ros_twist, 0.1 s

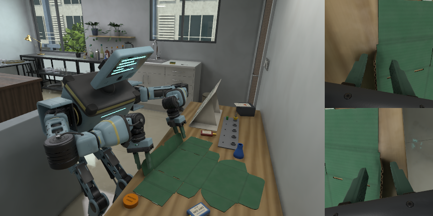R 488 -107 50, 32 -8 -94, -90 -33 -28, 40. L 467 240 48, 32 12 -94, 93 -20 30, 40. Base. Camera 992 -672 614, -55 76 -35, 80 59 2

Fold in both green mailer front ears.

right_twist: {linear: {x: 0.010, y: 0.002, z: 0.001}, angular: {x: 0.00, y: 0.00, z: 0.00}}
right_gripper: {position: 0.000}
left_twist: {linear: {x: 0.010, y: 0.002, z: 0.010}, angular: {x: 0.00, y: 0.00, z: 0.00}}
left_gripper: {position: 0.000}
cmd_vel: {linear: {x: 0.000, y: 0.000}, angular: {z: 0.00}}
